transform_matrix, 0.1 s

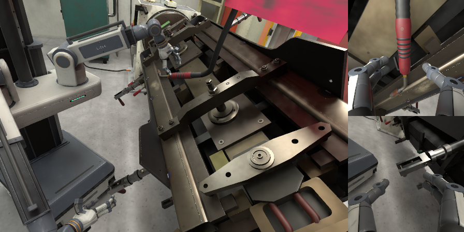R 538 -73 481, -17 91 -37, 80 35 49, 71, tips 0 -45 146, 12 43 146, -12 44 147. L 420 546 879, 30 47 -83, 7 -88 -47, 71, tips 0 44 145, 12 -44 147, -12 -44 147. Camera 921 -345 1273, -36 73 -58, 83 53 16
right matrix: -0.575 0.800 -0.170 0.538 0.216 0.349 0.912 -0.073 0.789 0.488 -0.373 0.481; gripper: 0.071; thumb: 0.000 -0.045 0.146; index: 0.012 0.043 0.146; middle: -0.012 0.044 0.147
left matrix: 0.951 0.069 0.301 0.420 -0.084 -0.879 0.470 0.546 0.297 -0.472 -0.830 0.879; gripper: 0.071; thumb: 0.000 0.044 0.145; index: 0.012 -0.044 0.147; middle: -0.012 -0.044 0.147

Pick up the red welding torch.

right matrix: -0.575 0.801 -0.170 0.538 0.216 0.349 0.912 -0.073 0.790 0.487 -0.373 0.481; gripper: 0.072
left matrix: 0.940 0.119 0.319 0.433 -0.047 -0.882 0.469 0.567 0.337 -0.455 -0.824 0.856; middle: -0.012 -0.043 0.147
